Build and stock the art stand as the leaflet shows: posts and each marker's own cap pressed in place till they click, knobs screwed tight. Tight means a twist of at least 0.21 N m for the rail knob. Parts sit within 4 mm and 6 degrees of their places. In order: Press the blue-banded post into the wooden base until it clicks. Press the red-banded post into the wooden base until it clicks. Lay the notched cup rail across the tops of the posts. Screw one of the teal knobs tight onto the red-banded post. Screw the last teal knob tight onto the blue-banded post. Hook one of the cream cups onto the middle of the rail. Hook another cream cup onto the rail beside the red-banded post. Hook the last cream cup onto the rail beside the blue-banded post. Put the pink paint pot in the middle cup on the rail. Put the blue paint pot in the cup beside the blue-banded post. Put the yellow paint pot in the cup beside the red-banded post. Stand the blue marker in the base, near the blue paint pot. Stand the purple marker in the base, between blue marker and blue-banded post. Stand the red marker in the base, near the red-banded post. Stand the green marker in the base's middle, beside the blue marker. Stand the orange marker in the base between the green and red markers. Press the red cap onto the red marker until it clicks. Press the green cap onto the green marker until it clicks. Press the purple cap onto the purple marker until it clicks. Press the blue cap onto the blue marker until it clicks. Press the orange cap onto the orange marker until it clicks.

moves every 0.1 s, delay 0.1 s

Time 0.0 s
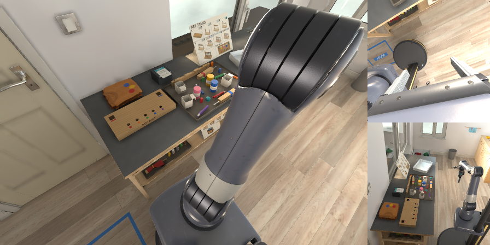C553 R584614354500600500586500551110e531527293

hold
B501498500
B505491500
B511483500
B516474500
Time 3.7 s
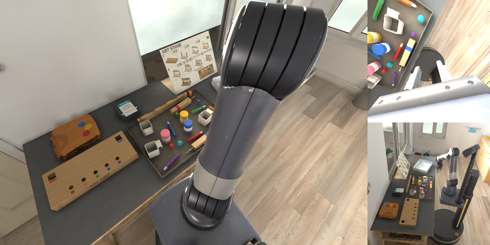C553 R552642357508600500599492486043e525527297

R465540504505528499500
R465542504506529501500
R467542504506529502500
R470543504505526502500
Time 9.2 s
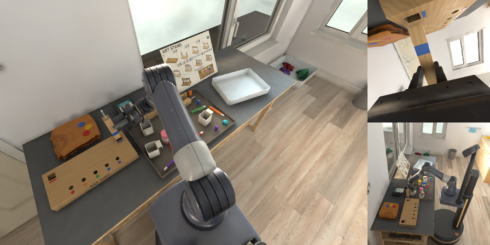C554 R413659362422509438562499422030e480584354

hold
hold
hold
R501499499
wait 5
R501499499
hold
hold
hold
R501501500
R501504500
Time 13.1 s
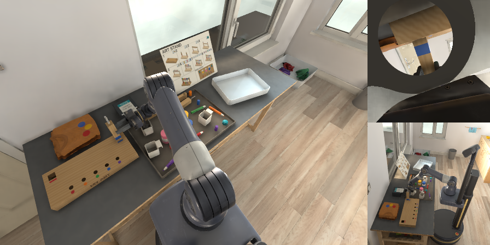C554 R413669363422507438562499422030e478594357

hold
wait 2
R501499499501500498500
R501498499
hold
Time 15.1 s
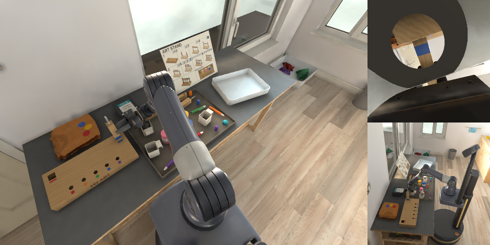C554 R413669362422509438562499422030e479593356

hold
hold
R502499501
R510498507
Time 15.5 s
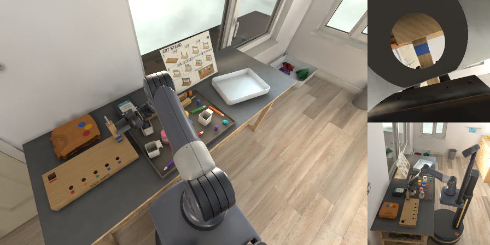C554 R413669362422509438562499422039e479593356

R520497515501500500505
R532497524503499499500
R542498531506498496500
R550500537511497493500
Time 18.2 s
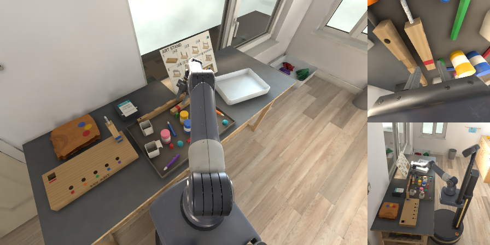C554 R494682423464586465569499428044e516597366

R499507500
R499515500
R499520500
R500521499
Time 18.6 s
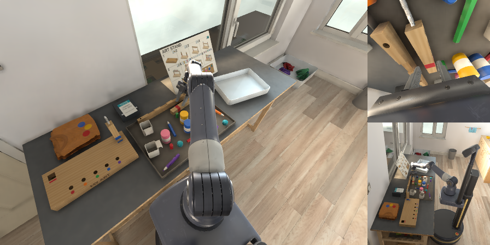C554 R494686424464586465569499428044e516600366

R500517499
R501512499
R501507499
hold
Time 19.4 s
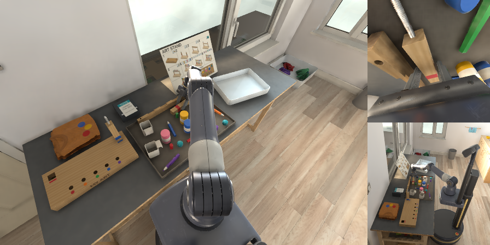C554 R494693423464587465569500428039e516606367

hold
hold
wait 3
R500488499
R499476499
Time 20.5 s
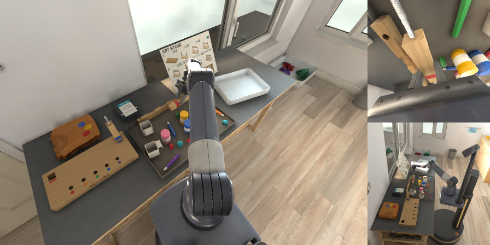C554 R492679422464587466569500428030e514592365

R467450473500499500500
R463454471
R460458468500498501500
R458462465500496502500
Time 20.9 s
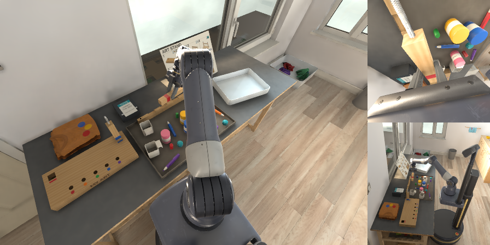C554 R478657412464587466570500428030e508570355

R456465464503491505500
R454468464506486509500
R452470463509480514500
R453473463512474517500
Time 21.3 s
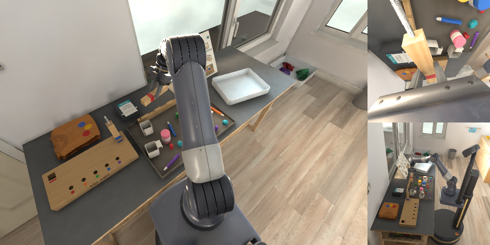C554 R459642397462586466578509438030e500555343

R451474462514470520500
R450476461516468522500
R450479461517467523500
R450481460517468523500
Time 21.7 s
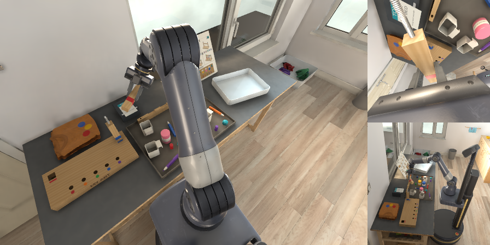C554 R438631381454581465589542480030e494546331

R449483459518469523500
R449485460518470523500
R449488460518471523500
R448491459518472523500
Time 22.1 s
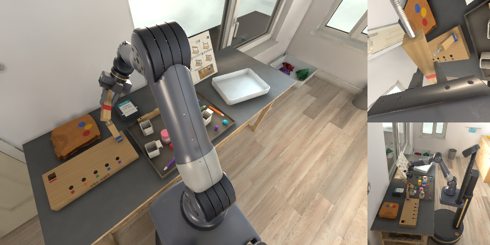C553 R415624364445574462567567533030e488542322

R449494459518474523500
R449496460518475523500
R448500459518476523500
R449504460518477523500
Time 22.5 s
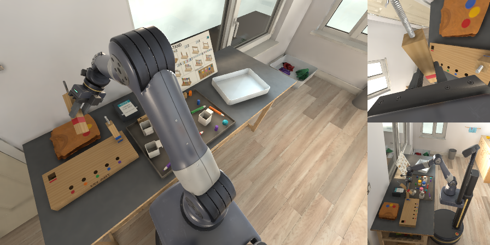C553 R392622346438565457522567570030e480542317

R450509461518478522500
R450513461518479522500
R452521462518480522500
R456528464518481521500
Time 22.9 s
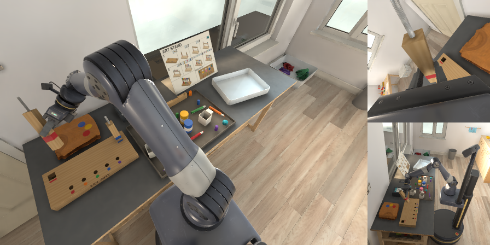C553 R370626329433557452476545586030e468548313

R460536468517483519500
R465544472515486516500
R474550479512489512500
R483551486509492508500
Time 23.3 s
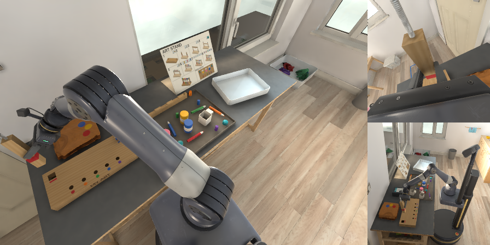C553 R352641315432551447446513583030e453561312

R490548492505495505500
R496539496502498502500
R500529499501499501500
R501518500
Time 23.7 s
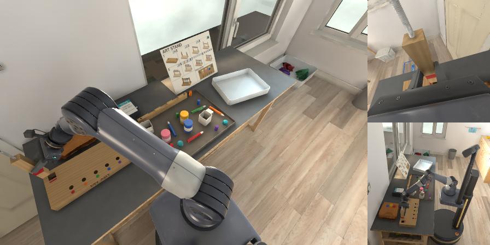C553 R347661310433551446438502578030e444575313

R501508501
R501502500
hold
hold
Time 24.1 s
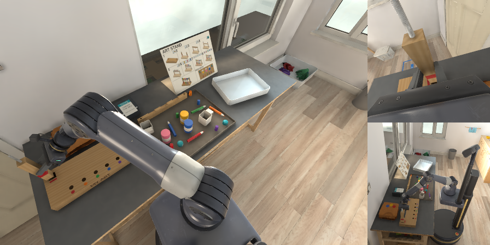C553 R347666310433550446438501578030e442579314

hold
hold
R502498500
R503498500
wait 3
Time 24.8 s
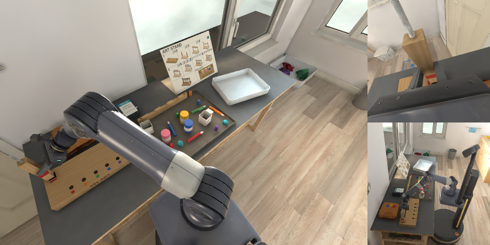C553 R347666310433550446438501578030e443579314

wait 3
R501500500
R501502501501500500500
R501504501
R501504500
R501505500
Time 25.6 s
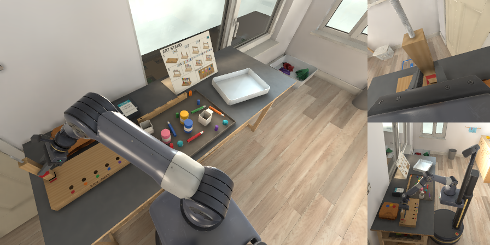C553 R347668310433551446438501578030e442579314

R502504500
R502504500
R501505500
R501505500
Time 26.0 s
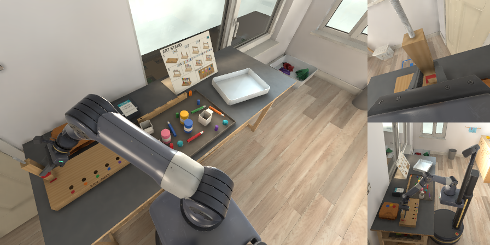C553 R347671311433551446438501578030e442581314

R501504500
R501504500
R501504500
R501504500
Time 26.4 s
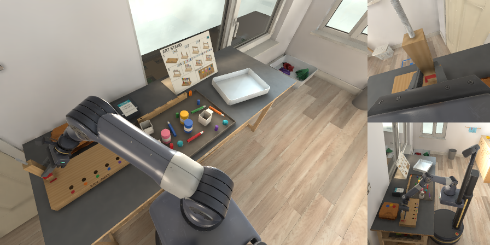C553 R347673311433551446438501578030e441583315

R501504500
R501504500
R501503500
R501502500
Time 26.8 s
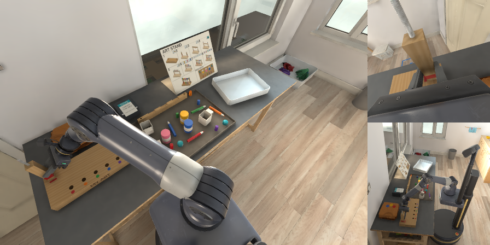C553 R347675311433551446438501578030e440585315

R501502500
R501503500
R501504500
R501506500
R501507500
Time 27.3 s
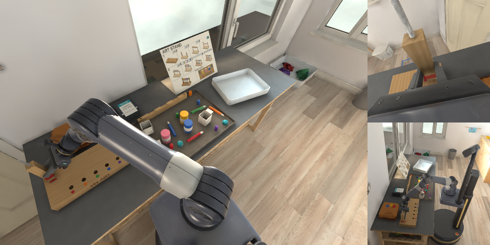C553 R347676311433551446438501578030e440586315

R501509500
R501510500
R500500500500500500500
R500499500501500499500
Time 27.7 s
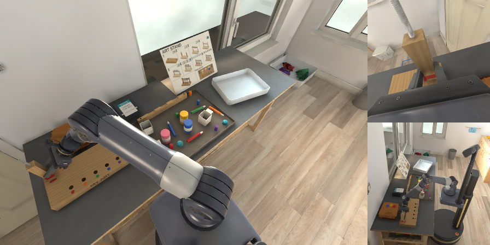C553 R347676311432550446438501578030e439586316

hold
hold
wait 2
R501498500501501499500
R501497500
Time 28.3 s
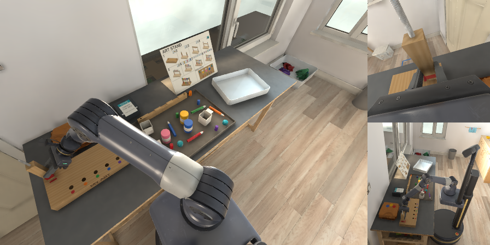C553 R347676311433550446438500578030e440586315

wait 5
R501498500500500500500
hold
hold
hold
R501499499500500500510
R501499499500500500508
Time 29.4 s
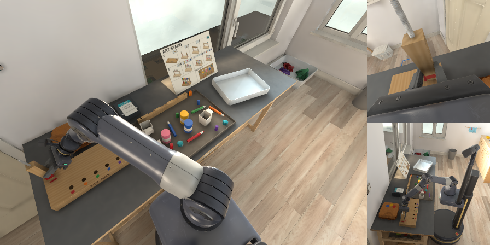C553 R347676310433551446438501578030e440585315

hold
R502500500
R504498502
R510492507
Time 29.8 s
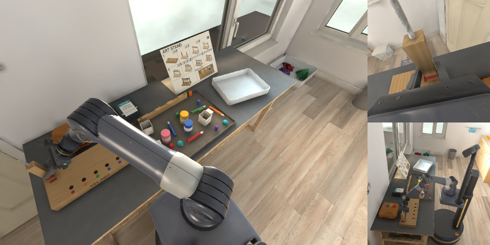C553 R347676310433551446438501578038e440585315

R514486510
R515482510
R516476510501500500494
R519466511503500499500
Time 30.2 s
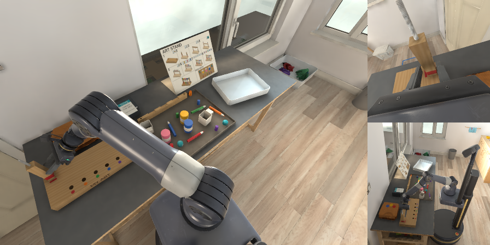C553 R352671314433551446438501578038e443580317

R524459514506499498500
R531455519510497497500
R536457523514495495500
R540461528517494494500
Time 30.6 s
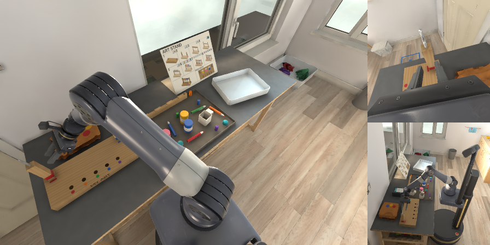C553 R362655320435557450437495577032e453564316

R542468531518493492500
R544472535518493491500
R547477538517495489500
R550482540516497487500
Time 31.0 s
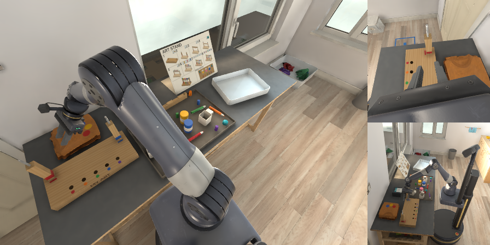C553 R379640334446575461429484568032e467549314

R550487542514499486500
R551491545512502485500
R552495547511505484500
R551499548509508484500
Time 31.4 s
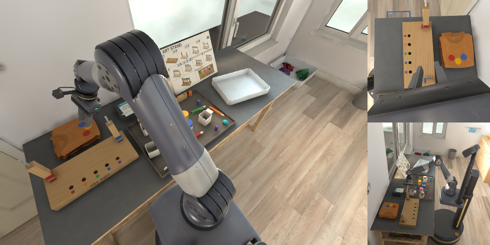C553 R400634352462590477425485564032e477542313

R550503548508510484500
R550506548508510484500
R549509547508508485500
R548513547506506486500
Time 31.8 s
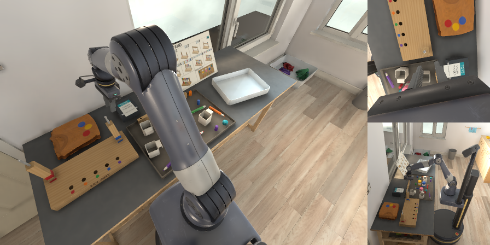C553 R421634372482598493431493572032e482542317

R546516548505505489500
R544520547503503493500
R542523545502502497500
R540526543
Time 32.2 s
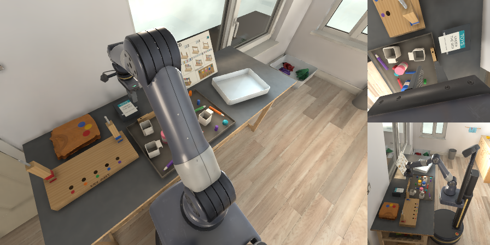C553 R441641392497600500435498576032e484547327

R539530542501501499500
R535535540500501498500
R533539536
R529543530
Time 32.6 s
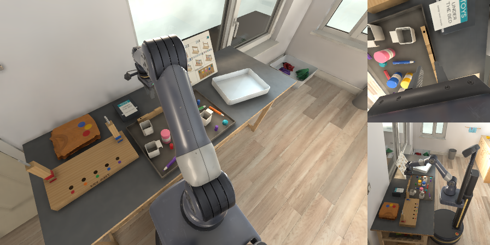C554 R457654410499600500437499577032e488557341

R523542522
R516538514500501499500
R510531507
R505523503
